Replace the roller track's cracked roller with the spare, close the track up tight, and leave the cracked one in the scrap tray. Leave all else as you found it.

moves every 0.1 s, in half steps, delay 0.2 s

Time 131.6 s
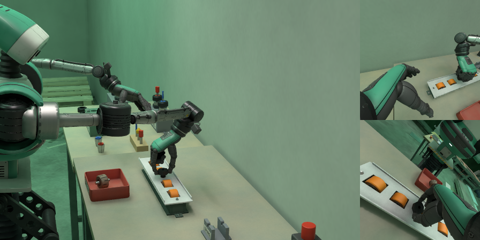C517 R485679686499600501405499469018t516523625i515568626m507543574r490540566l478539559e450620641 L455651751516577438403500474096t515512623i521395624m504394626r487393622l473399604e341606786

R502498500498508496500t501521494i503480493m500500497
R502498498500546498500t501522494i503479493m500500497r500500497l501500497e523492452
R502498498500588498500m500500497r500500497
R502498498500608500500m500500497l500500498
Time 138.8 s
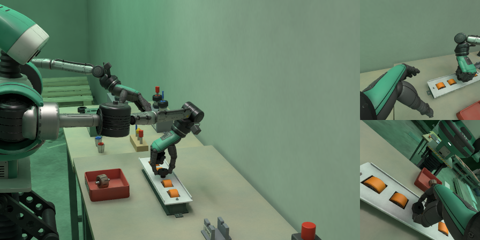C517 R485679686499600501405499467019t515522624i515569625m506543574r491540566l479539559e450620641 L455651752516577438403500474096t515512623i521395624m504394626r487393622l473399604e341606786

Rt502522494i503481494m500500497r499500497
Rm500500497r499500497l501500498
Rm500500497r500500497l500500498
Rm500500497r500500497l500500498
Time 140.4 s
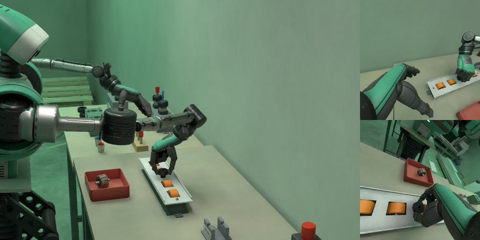C517 R485679686500600499407501537016t514526624i516568625m506544563r490542556l478542551e458621616 L455651751516577438403500474096t515512623i521395624m504394626r487393622l473399604e341606786

R504498498500608500500
R504498496500608498500e487474403
R504498496502606498500e487452423
R504498496502594498500
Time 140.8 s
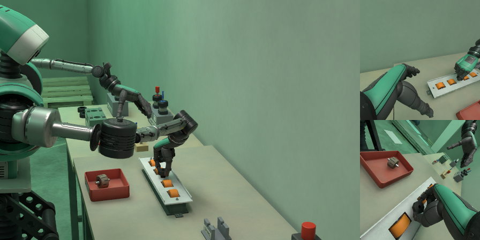C517 R485679686499600498459501591016t516526624i515569625m506545562r490543556l478542551e457619593 L455651752516577438403500474096t515512623i521395624m504394626r487393622l473399604e341606786

R504498496502580498500e492444469
R504498498502574498500
R504498496500572500500e498450502
R502500496500570500500t499519494i503478493
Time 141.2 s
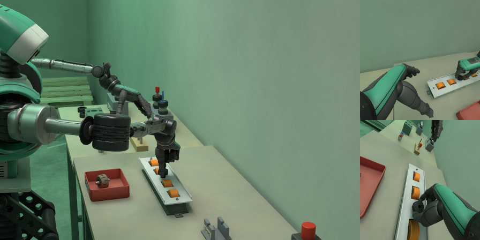C517 R485679686500600500522500598016t517526624i515569625m506545562r490543556l478542551e455608586 L455651752516577438403500474096t515512623i521395624m504394626r487393622l473399604e341606786

R502500496500568500500i503479494
R502498496498578500500e506496524
R504498496498594500500
R504498496498604498500e514504561
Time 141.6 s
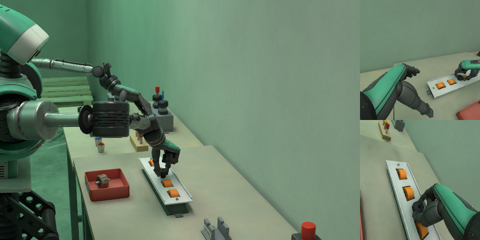C517 R485679686499600500567500575016t517526624i515569625m506545562r490543556l478542551e456604589 L455651752516577438403500474096t515512623i521395624m504394626r487393622l473399604e341606786

R502498496500608498500
R502498496498608498500e510506585
R502498496498606500500
R500498498498604500500
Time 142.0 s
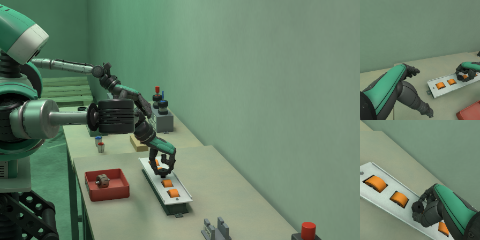C517 R485679686499600501600500509017t517525624i516567625m506545562r490543556l478542551e458606604 L455651752516577438403500474096t515512623i521395624m504394626r487393622l473399604e341606786

R500498498498604500500e494524586
R500498498498604500500
R498498498498604500500
R498498498498590500500e484524561
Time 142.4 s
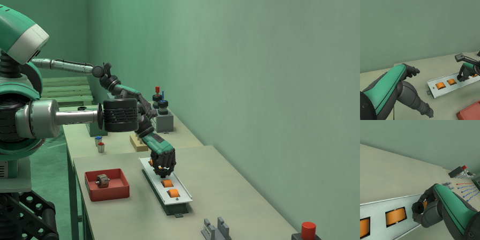C517 R486679686500600501578500438017t515524624i516566625m506545562r490543556l478542551e457611622 L455651752516577438403500474096t515512623i521395624m504394626r487393622l473399604e341606786

R498498498500568500500t502521495i502484495e487502547
R498496498500540500500t501509498i501493498
Rt500499500i500501500
Rt500499500
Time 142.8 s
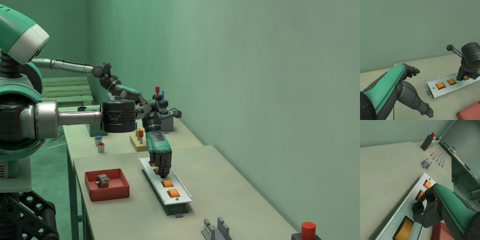C517 R486679686500600500530500405017t514524624i516566625m506545562r490543556l478542551e455614632 L456651752516577438403500474096t515512623i521395624m504394626r487393622l473399604e341606786

Rt500499500i500501500
Rt500499500i500502500
Rt500497500i500504500
R500500500t501495500i500507500m500499505r500500503l500498504
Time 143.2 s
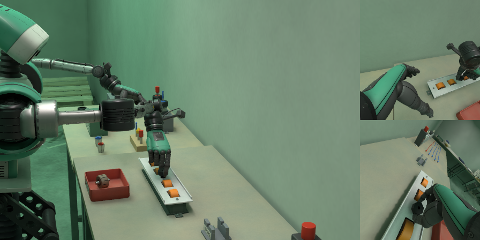C517 R486679686500600500527500404021t514521625i516568625m506545562r490543556l478542551e455614632 L455651751516577438403500474096t515512623i521395624m504394626r487393622l473399604e341606786

Rt501497500m500498507r500499504l500499503
Rm500499508r500498507l501498506
Ri499501500m500500506r500499504l501500503
R500500500500468500500m500500505r500501504l500500503e507486484
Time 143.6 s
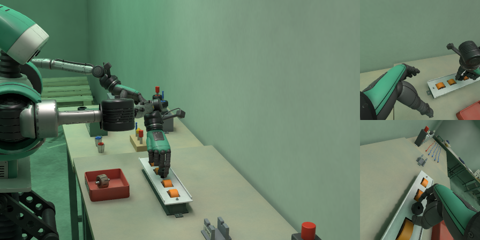C517 R486679686500600500528500404027t515517624i516575625m506543568r490542559l478540554e455614632 L455651751516577438403500474096t515512623i521395624m504394626r487393622l473399604e341606786

R502500500500422500500t500501500r500500502l500500502
R500498498500396500500r500500502l501499503e517460431
R500498498502390500500l501500501
R500498498502388500500r500499501l501500501e510464414
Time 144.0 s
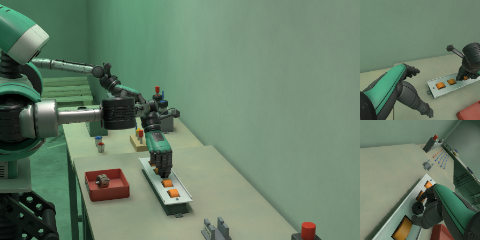C517 R486679686500600500560500420027t515518624i515576625m506543574r490541564l478540558e457609624 L455651752516577438403500474096t515512623i521395624m504394626r487393622l473399604e341606786

R500500498500388500500r500499501
R500500500500388500500e499476406
R500500500500388500500
R500498498502388502500e488490413
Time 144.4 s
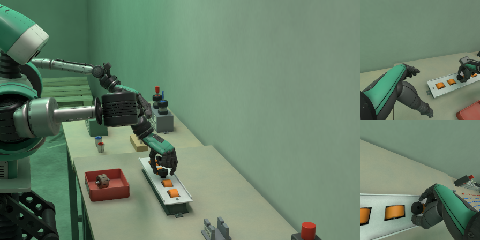C517 R486679686500600500599500490027t515518624i515576625m506543574r490540566l479539560e458603605 L455651751516577438403500474096t515512623i521395624m504394626r487393622l473399604e341606786

R500500498502390502500
R502498498502402500500e487484453
R502500498502422500500
R504498500502434502500
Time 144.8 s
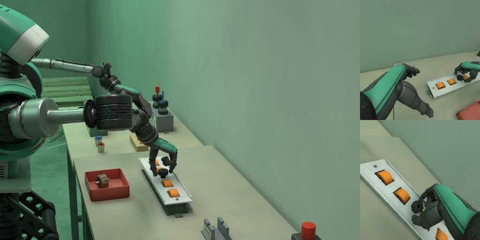C517 R485679686500600499576501565027t515518624i515576625m506543574r490540566l479539560e456600590 L455651751516577438403500474096t515512623i521395624m504394626r487393622l473399604e341606786

R504498500502438502500
R504498502502436500500
R502500500500436500500e504556494
R500500500500434500500
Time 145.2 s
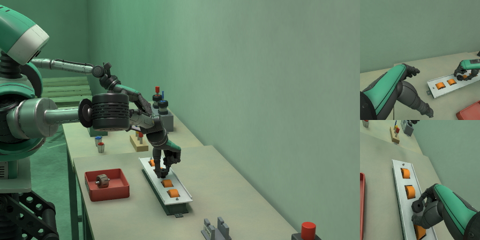C517 R485679686499600500536500593027t515518624i515576625m506543574r490540566l479539560e455602588 L455651752516577438403500474096t515512623i521395624m504394626r487393622l473399604e341606786

R500500500500426500500
R498500500502412500500
R498500500502400500500e512540563
R500500502500392500500
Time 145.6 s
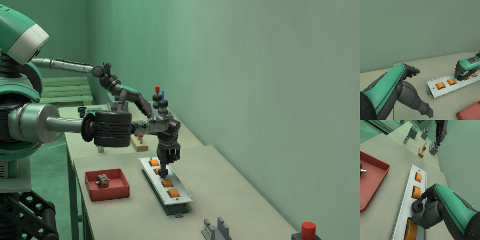C517 R486679686500600499485501599027t515518624i515576625m506543574r490540566l479539560e457615591 L455651751516577438403500474096t515512623i521395624m504394626r487393622l473399604e341606786

R500498504500388500500
R498498502500388500500e499508628
R498498500500388498500
R500498500498386498500
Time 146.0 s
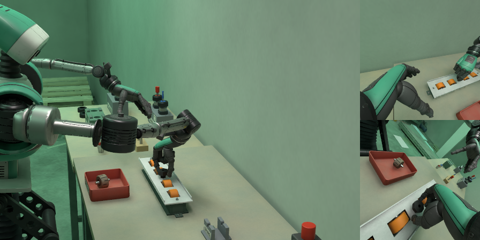C517 R486679686499600500419499559027t515518624i515576625m506543574r490540566l479539560e458619613 L455651751516577438403500474096t515512623i521395624m504394626r487393622l473399604e341606786

R500500500498396498500t500505500i500495500
R500498500496418498500t500511500i500490500
R500498498496446498500t500503500i501497500
Rt500509498i501491498m500500498r500500499l500500498
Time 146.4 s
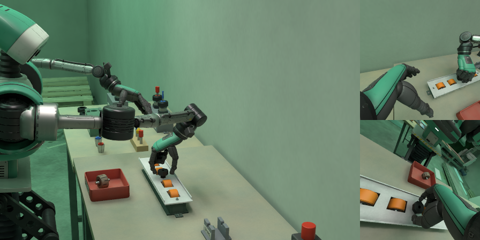C517 R485679686499600502401499487023t515520625i515573625m506543574r490540566l479539560e452619638 L455651752516577438403500474096t515512623i521395624m504394626r487393622l473399604e341606786

R502498498498492498500t501517496i502485496m500500497r500500497
Rt501522494i502481495m500500497l501500497
R500498500498500498500m500500497r500500497
Rt502522494i503480494m500500497r500500497l501501497
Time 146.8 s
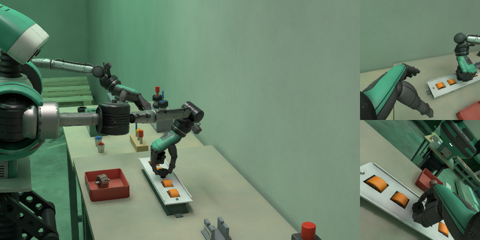C517 R485679686499600500405499469016t516525624i515568625m506543572r490540564l479539558e450619642 L455651751516577438403500474096t515512623i521395624m504394626r487393622l473399604e341606786

Rm500500497
R502498500500520498500m500500497r500500497l500500498
R502500500500564498500m500500497r500501497l500500498e531494430
R502500498500598500500
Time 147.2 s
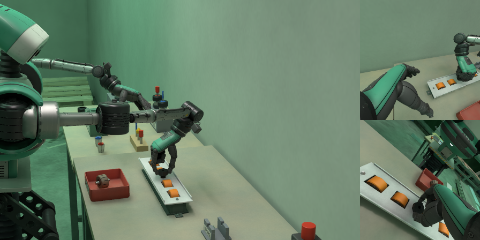C517 R486679686500600500404500471015t516525624i515568625m506543568r490540561l479540555e451619640 L455651752516577438403500474096t515512623i521395624m504394626r487393622l473399604e341606786

R502500498500612500500t501520494m500500497r500501498l500501498
R502500498502614500500e526498359
R502500498502614500500
R504500498500616500500t502520494m500501499r500501499l500501499
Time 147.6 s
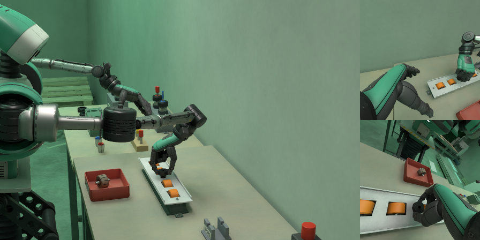C517 R485679686500600499408501538015t515526624i516568625m506544564r490541558l479541552e458619615 L455651751516577438403500474096t515512623i521395624m504394626r487393622l473399604e341606786

R504500498500616498500e490476385
R504500498502608498500
R504500496502594498500r499501499e488446439
R506500496500584498500
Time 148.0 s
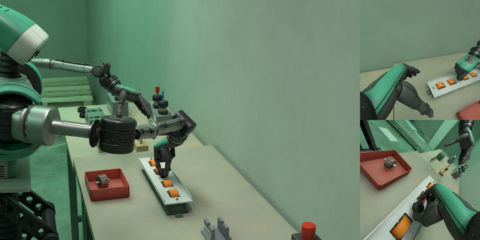C517 R485679686500600499466501594015t516526624i516569625m506544563r490542557l478542551e457615592 L455651752516577438403500474096t515512623i521395624m504394626r487393622l473399604e341606786

R506500496500576498500e493428489
R504500496500568498500
R504500496500564498500e495432518
R504500496500562500500
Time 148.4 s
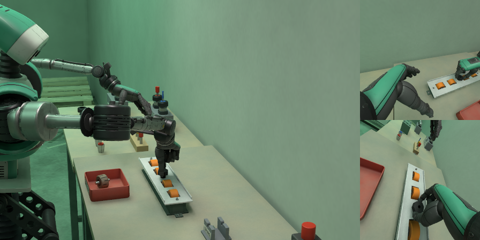C517 R485679686499600500524501597016t517526624i516569625m506544563r490543556l478542551e455601589 L455651752516577438403500474096t515512623i521395624m504394626r487393622l473399604e341606786

R504500494500568500500e499472520
R504500494498576498500
R504500496498584498500
R504500496498596498500e512502553
